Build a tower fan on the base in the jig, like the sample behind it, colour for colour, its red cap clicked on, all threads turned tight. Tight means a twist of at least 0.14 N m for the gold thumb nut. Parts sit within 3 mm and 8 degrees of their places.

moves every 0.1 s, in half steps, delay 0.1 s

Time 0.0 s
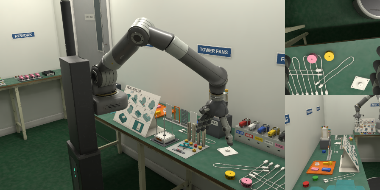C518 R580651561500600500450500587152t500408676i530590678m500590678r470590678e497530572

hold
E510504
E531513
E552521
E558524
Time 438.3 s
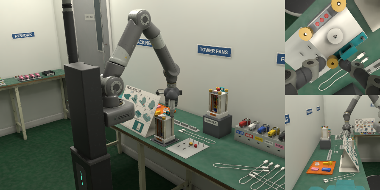C518 R540670683500600500506500600024t500475676i530619662m500522678r470621661e494520649

Rr500503497
R500500500500508500500t500505500
R500500500500544500500t500501500m500497499
R498500499500582500500t500504498i500498502m500491496r500496503
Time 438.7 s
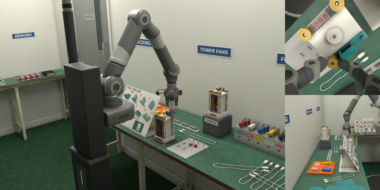C518 R540670683500600500514500599019t500478676i530624657m500520679r470624657e494520649

R498500499500596500500t500507497i500493506m500485494r500493506
R500500500500600500500t500508497i500490508m500485494r500492506
R500500500500600500500t500509497i500491507r500492506
R500498500500600500500i500492506r500492506
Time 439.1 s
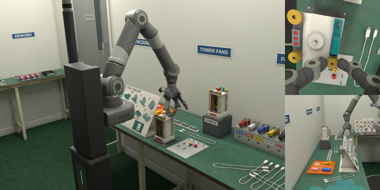C518 R540670683500600500571500571017t500478675i530618663m500518678r470618662e490520654

R500498500500600500500i500492505r500492505
R500500500500592500500i500492505r500492505
R500498500500556500500i500492505r500492505
R500498500500520500500i500492505r500492505
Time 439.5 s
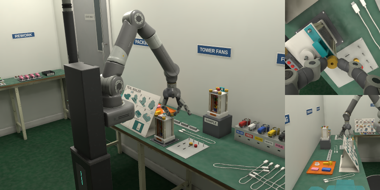C518 R540670682500600500600500498017t500478675i530607670m500518678r470607669e486522660

Rr500492505
Rr500491504
hold
Rt500507497m500489496r500498501
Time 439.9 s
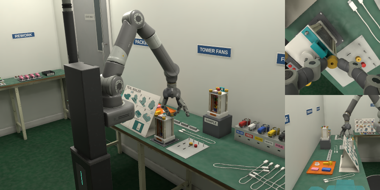C518 R540670682500600500600500494017t500478675i530600674m500518678r470597675e485522661

R500500500500498500500t500502499m500496499r500503499
R500500500500492500500t500499500i500501500m500501500r500504498
R498500499500456500500t500498500m500502500r500503499
R498500499500418500500t500498500m500502500
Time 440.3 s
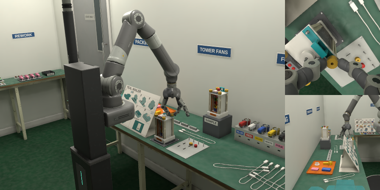C518 R540670683500600500600500502019t500477676i530601674m500520678r470599674e486522660

R500500500500402500500t500498500i500499500
R500498500500400500500t500499500i500500499
R500498500500400500500i500500499
R500500500500400500500i500511493m500501500r500510494
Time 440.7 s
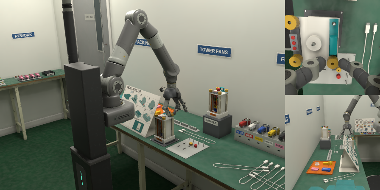C518 R540670683500600500572500569022t500476676i530600674m500521678r470600674e490520655

R500500500500400500500i500510494e518500479
R500500500500406500500i500511493r500511493
R500500500500442500500i500511492m500501500r500512492
Ri500512491r500512491
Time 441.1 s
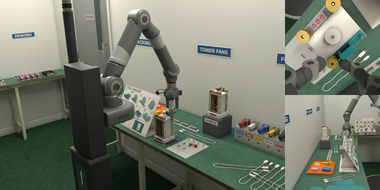C518 R540670683500600500509500600023t500476676i530611667m500522678r470611667e494520649

Ri500510492r500510492
Ri500506495
Rt500504500i500504496m500495500r500505495
hold
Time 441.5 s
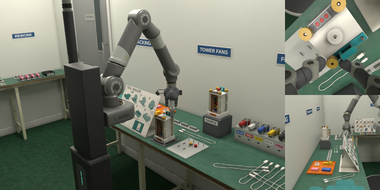C518 R540670683500600500506500600024t500476676i530623659m500523678r470621661e494520649

R500500500499508502500t500504500m500495500
R500500500499542502500t500501499i500500501m500496498r500504496
R500502500500580500500t500505498i500497503m500491496r500502498
R500502500500598500500t500508497i500493506m500486494r500498502
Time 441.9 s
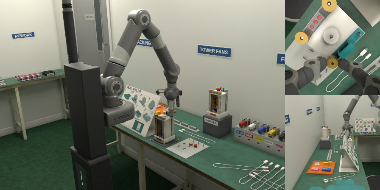C518 R540670683499600500520500598019t500478676i530625657m500520679r470619662e494520650

R501500498500602500500i500493506r500495504
R500500500500600500500t500509497i500492506m500486495r500494505
R498500499500600500500i500492506r500494505
R498498499500600500500i500492506r500495504
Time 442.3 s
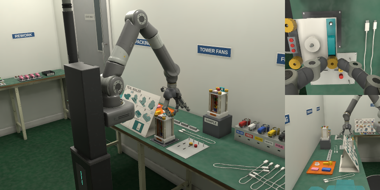C518 R540670683500600500588500548017t500478675i530616664m500518678r470614666e490521655

R500498500498594499500i500492505r500496503
R500500500498558499500i500492505
R500500500500518500500i500492505
Ri500492505
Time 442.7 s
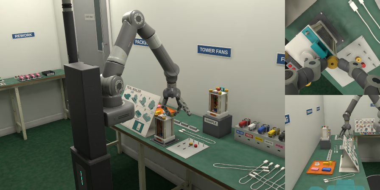C518 R540670683500600500600500495017t500479675i530606671m500518678r470609670e486522661

hold
Rt500506498i500497501m500490497
Rt500502499i500502499m500496499
R500498500500492500500t500499500i500504498m500501500
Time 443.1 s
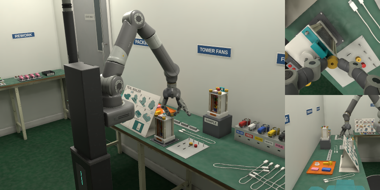C518 R540670683500600500600500495017t500479675i530599675m500519678r470609670e486522661

R500500500500456500500t500498500i500504498m500502500
R500500500500418500500t500498500e513496481
R500498500500404500500
R500498500500400500500
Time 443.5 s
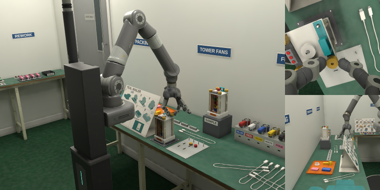C518 R540670683500600500593500537021t500476676i530603673m500521678r470609670e487521658

R500500500500400500500
R501502498500400500500i500501499m500501500r500501499
R500500500500400500500
R500500500500408500500
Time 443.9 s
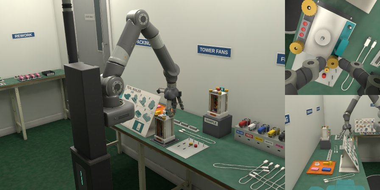C518 R540670682500600500540500591022t500476676i530604672m500521678r470608670e492520652

R500500500500444500500i500506496r500505496
R500500500499482502500i500513491m500501500r500510493
Ri500514490r500511492
Rt500499500i500512491r500510492
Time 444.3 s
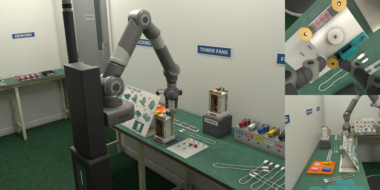C518 R540670682500600500506500600023t500476675i530610668m500522678r470613666e494520649

Rt500503500i500510492m500495500r500507494
Rt500504500
R500500500501508498500
R498500499501542498500t500501500i500501499m500497499
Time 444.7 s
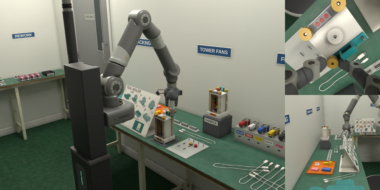C518 R540670683500600500507500600020t500477676i530623658m500520679r470623659e494520649

R498500499500580500500t500504499i500497503m500492497r500498501
R500500500500598500500t500507497i500493506m500486494r500494505
R503500499500600500500t500508497i500493506m500485494r500493506
R501500498500600500500t500509497i500492506m500485495r500492506
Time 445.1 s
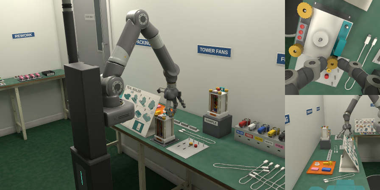C518 R540670683500600500563500578017t500478675i530620661m500518678r470620660e491520653

R501498498500602500500i500492506r500492506
R500498500500600500500i500492506r500492506e474506533
R498500499500592500500i500492505r500492505
R498500499500556500500i500492505r500492505
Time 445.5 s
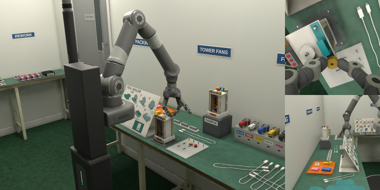C518 R540670683500600500599500512016t500479675i530611668m500518678r470611668e487521659

R499500497500518500500i500492505r500493504
Ri500492505r500493504
R500498500
Rt500507498i500497501m500489496
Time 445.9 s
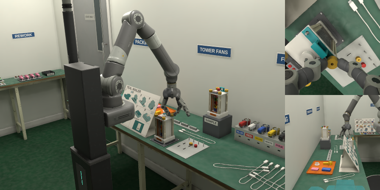C518 R540670683500600500600500495016t500479675i530601674m500518678r470602673e485522661

Rt500502499i500502499m500496499r500502499
R500500500500492500500t500499500i500504498m500501500r500504498
R500500500500458500500t500498500m500502500
R500500500500420500500t500497500m500503500
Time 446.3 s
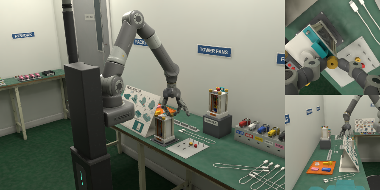C518 R540670683500600500600500502019t500477676i530603673m500520678r470603673e485522661

R501500498500402500500
R501498498500400500500
R500498500500400500500t500500499i500510494m500501500r500509494
R500500500500400500500t500501500i500513491r500513491
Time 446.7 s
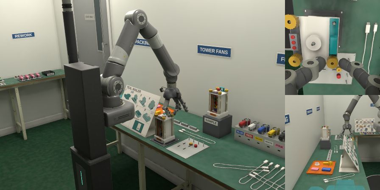C518 R540670682500600500579500562024t500475676i530603673m500522678r470604672e489521655

R500500500500400500500t500500501i500516488r500513490
R500500500500408500500t500500501r500512491
R500500500500444500500i500510492r500509493
R500500500500482500500
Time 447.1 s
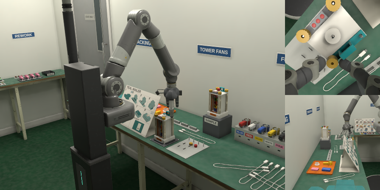C518 R540670682500600500515500599024t500475676i530616664m500522678r470619662e494520649

Rr500502498
Ri500504497
Rt500505500m500495500
Rt500503499m500495499
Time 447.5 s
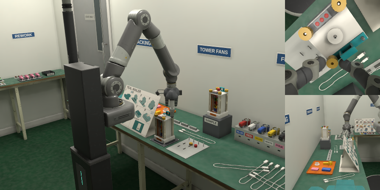C518 R540670683500600500507500600024t500475676i530623658m500522678r470622659e494520649

R500500500499508502500t500507498i500499501m500491497r500500499
R500500500499542502500t500509497i500494505m500487495r500496503
R500500500500580500500t500510496i500491507m500486494r500493505
R500498500500598500500i500491507m500486495r500494505
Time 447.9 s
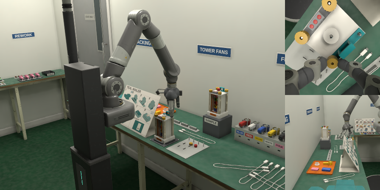C518 R540670682500600500529500596017t500479676i530620661m500518678r470616665e494521650

R500498500500600500500t500510497i500492506r500496503
R500500500500600500500i500492505m500486495r500498501
R500498500500600500500i500492505
R500498500500600500500i500493505r500498501e474504533
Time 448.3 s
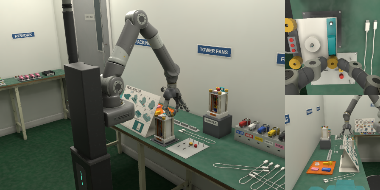C518 R540670682499600500588500548016t500479676i530609669m500518678r470609670e490521655

R500500500501594498500i500492505r500495503
R500498500499558497500i500495503r500494503
R500498500500518500500i500501499r500495503
Ri500501499r500496502
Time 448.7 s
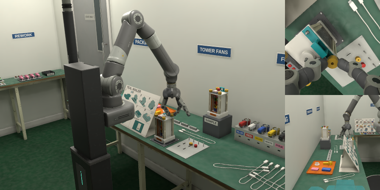C518 R540670683500600500600500494016t500479676i530601674m500519678r470603673e485522661

Ri500499500r500496502
Rt500507497i500498501m500489496r500498501
Rt500502499i500501500m500496499r500501500
R500498500498492499500t500499500m500501500r500503499
R500498500498456499500t500498500m500502500r500502499
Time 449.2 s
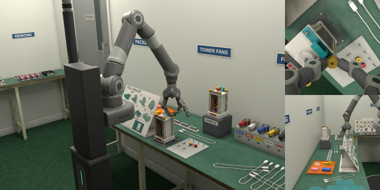C518 R540670682500600501600500495017t500479676i530602673m500519678r470601674e485522661

R500500500500418500500t500497500m500503500
R501500498500402500500
R501500498500400500500
R499500502499400502500i500509494r500510494
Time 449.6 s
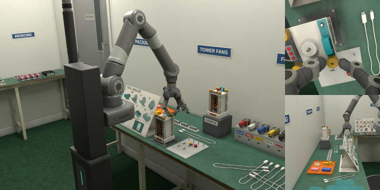C518 R540670682501600500589500546023t500476676i530603673m500522678r470603673e488521657

R499500502499400502500i500510493r500513491
R501500498500400500500i500510493r500512492
R501500498500408500500i500511492
R500500500500444500500i500511491r500506495
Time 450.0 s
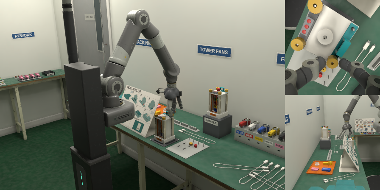C518 R540670683500600500531500595024t500475676i530612667m500522678r470612667e493520651

R500500500500482500500i500509492r500505496
Rr500505496
Ri500503497r500506495
Rt500505500m500495500r500507493
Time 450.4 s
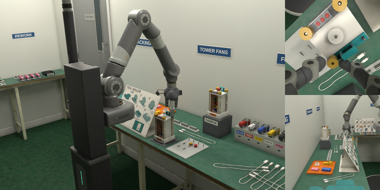C518 R540670682500600500506500600024t500475676i530623658m500522678r470617663e494520649

Rt500503499i500500501m500496499r500505495
R500500500502508501500t500506498i500496503m500491497r500502498
R500500500502544501500t500508497i500493506m500487495r500498502
R500498500500580500500t500508497i500492506m500487495r500495504
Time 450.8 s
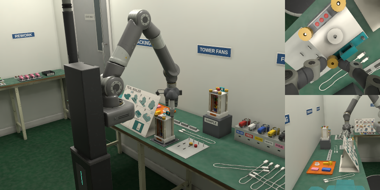C518 R540670683500600500509500600019t500478676i530623658m500520678r470619662e494520649

R500498500500596500500t500509497i500492506m500486495r500493505
R500498500500600500500i500492506r500493505
R498498499500602500500i500492505r500494504
R500498500500600500500i500492505r500493504
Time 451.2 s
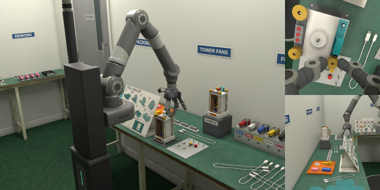C518 R540670682500600500570500571016t500479675i530614665m500518677r470612667e491521654

R500498500500600500500i500492505r500494504
R499498502500594500500i500492505r500494503
R499498502500556500500i500492505r500495503
R500498500500518500500i500491504
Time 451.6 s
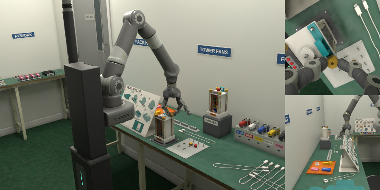C518 R540670683500600500600500503016t500479675i530604672m500518678r470605672e486521660

Rr500496502
hold
hold
Rt500507498m500490497
R500498500500492500500t500502499m500497499r500501500
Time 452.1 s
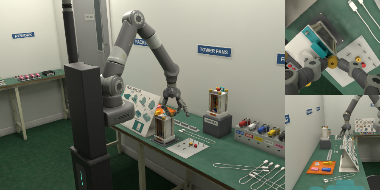C518 R540670683500600500600500495016t500479675i530595676m500518678r470599675e486522660

R500498500500456500500t500499500m500501500e504498495
R500498500500418500500t500498500m500502500
R500500500500402500500t500498500
R500500500500400500500
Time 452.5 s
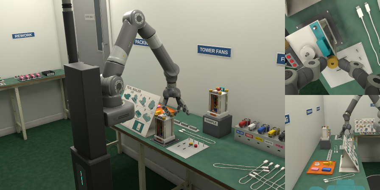C518 R540670683500600500596500528020t500477676i530595676m500521678r470600675e487521659

R500500500500400500500i500502499m500501500r500502499
R500500500500400500500i500509496r500507496
R501500498500400500500i500511495r500509494
R501500498500406500500i500511494r500509494
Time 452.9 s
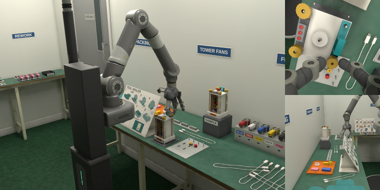C518 R540670683500600500549500587022t500476676i530598675m500522678r470602674e492520652

R500500500500444500500t500499500i500514491r500511492
R499500502500482500500i500514490m500501500r500513490
Ri500512491r500512491
Ri500509493r500509493
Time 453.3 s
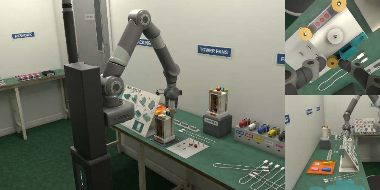C518 R540670683500600500506500600023t500476676i530614665m500522678r470615665e494520649

Rt500504500i500507494m500496500r500505496
R499500497m500495500r500502498
R499500497499508502500t500504500m500495500
R500500500499544502500t500501500i500501500m500497499
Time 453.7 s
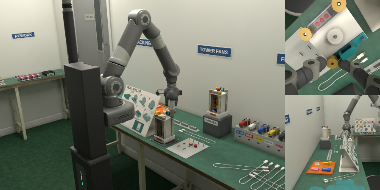C518 R540670683500600500506500600020t500477676i530623657m500520678r470624657e494520649

R500500500500582500500t500504498i500499502m500491496r500499501
R500500500498598499500t500508497i500493506m500486494r500495504
R500500500500600500500m500486494r500492506
R500500500500600500500t500509497i500493506m500485495r500491507
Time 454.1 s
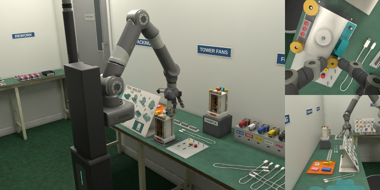C518 R540670683500600500547500588018t500478676i530624657m500519678r470621660e492521653

R499498497500600500500i500492506m500486495r500492506
R498498499500600500500i500492506r500492505
R500498500500594500500i500492506r500493504
R500498500500558500500i500492505r500494504
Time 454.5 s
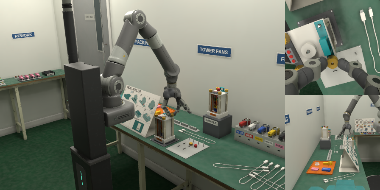C518 R540670682500600500595500530017t500479675i530614666m500519678r470611668e487521658

Ri500493504r500493504
Ri500497502
Ri500495502r500497501
Rr500497501
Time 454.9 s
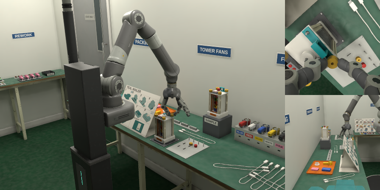C518 R540670683500600501600500495017t500479675i530605672m500519678r470601674e486522660

Ri500497502r500497501
Ri500495502r500496502
Rr500496502
Ri500498501
Ri500497501
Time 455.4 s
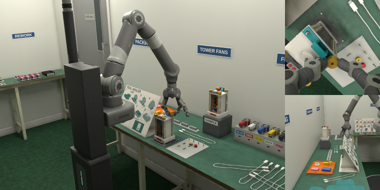C518 R540670683500600500600500495017t500479675i530597675m500519678r470596676e486522660

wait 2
Rt500504499i500501500m500493498
R498498499498494499500t500501500i500503499m500499500
R498498499498458499500t500498500m500501500
R500498500500418500500t500497500m500502500
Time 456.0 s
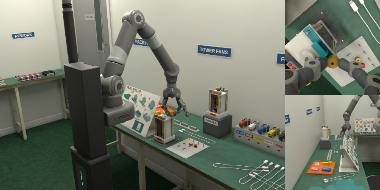C518 R540670682500600500600500497018t500478676i530596676m500520678r470595676e486522660

R501498498500402500500
R501500498500400500500
R500500500500400500500t500500499e516498478
R500500500500400500500
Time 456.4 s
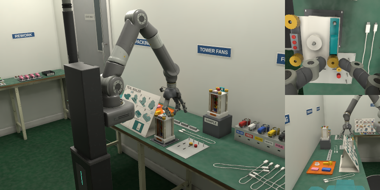C518 R540670682500600500572500569023t500476676i530597676m500522678r470595676e490520655

R500500500500400500500
R500500500499408502500i500504498r500504498
R500500500499444502500t500500501i500507497r500507496
R500500500500482500500i500506497
